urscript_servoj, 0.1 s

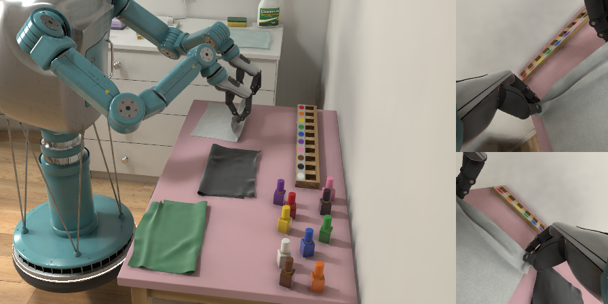R joints 63 16 -49 94 17 -89 49, 623 -86 829, 6 0 -100, 100 -1 6, 0, tips 18 41 122, 21 53 125, 4 44 124. L joints 60 16 -44 93 16 -87 42, 632 105 822, 6 0 -100, -100 1 -6, 0, tips 15 -35 125, 21 -49 125, 4 -49 125. Torso joints 199. Base. Camera 761 -1538 1560, -10 86 -51, 99 13 3
servoj([1.1006, 0.2755, -0.8614, 1.6484, 0.2992, -1.5547, 0.8582]) # right
rq_move(255) # right
set_thumb([0.018, 0.041, 0.122]) # right
set_index([0.021, 0.053, 0.125]) # right
set_middle([0.004, 0.044, 0.124]) # right
servoj([1.0466, 0.2749, -0.7641, 1.6238, 0.2823, -1.5148, 0.7406]) # left
rq_move(255) # left
set_thumb([0.015, -0.035, 0.125]) # left
set_index([0.021, -0.049, 0.125]) # left
set_middle([0.004, -0.049, 0.125]) # left
set_torso([0.199])
set_base([0.000, 0.000, 0.0000])

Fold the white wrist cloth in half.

servoj([1.0540, 0.3010, -0.8886, 1.7623, 0.2373, -1.5917, 0.9259]) # right
set_thumb([0.020, 0.072, 0.105]) # right
set_index([0.019, 0.030, 0.112]) # right
set_middle([0.005, 0.034, 0.117]) # right
servoj([1.0087, 0.3219, -0.7934, 1.7198, 0.2618, -1.5025, 0.7758]) # left
rq_move(254) # left
set_thumb([0.021, -0.076, 0.103]) # left
set_index([0.018, -0.023, 0.110]) # left
set_middle([0.005, -0.036, 0.117]) # left
